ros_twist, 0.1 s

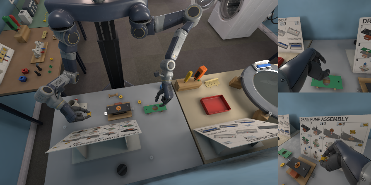R 485 -174 164, -9 69 -71, 99 13 0, 4, tips 15 32 124, 16 58 126, 7 45 63, -11 42 56, -22 42 51. L 486 257 152, 19 -47 -86, -93 -38 0, 13, tips 15 -27 124, 15 -66 126, 6 -43 74, -10 -40 66, -22 -39 60. Base. Camera 790 44 863, -49 13 -86, 21 98 3

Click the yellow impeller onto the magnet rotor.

right_twist: {linear: {x: -0.071, y: 0.250, z: 0.028}, angular: {x: -0.02, y: 0.01, z: 0.30}}
right_gripper: {position: 0.000}
right_thumb: {thumb_x: 0.000, thumb_y: 0.000, thumb_z: 0.000}
right_index: {index_x: 0.000, index_y: 0.000, index_z: 0.000}
right_middle: {middle_x: 0.000, middle_y: 0.000, middle_z: 0.000}
right_ring: {ring_x: 0.000, ring_y: 0.000, ring_z: 0.000}
right_little: {little_x: 0.000, little_y: 0.000, little_z: 0.000}
left_twist: {linear: {x: 0.000, y: 0.000, z: 0.000}, angular: {x: 0.00, y: 0.00, z: 0.00}}
left_gripper: {position: 0.014}
left_thumb: {thumb_x: 0.000, thumb_y: 0.000, thumb_z: 0.000}
left_index: {index_x: 0.000, index_y: 0.000, index_z: 0.000}
left_middle: {middle_x: 0.000, middle_y: 0.000, middle_z: 0.000}
left_ring: {ring_x: 0.000, ring_y: 0.000, ring_z: 0.000}
left_little: {little_x: 0.000, little_y: 0.000, little_z: 0.000}
cmd_vel: {linear: {x: 0.000, y: 0.000}, angular: {z: 0.00}}
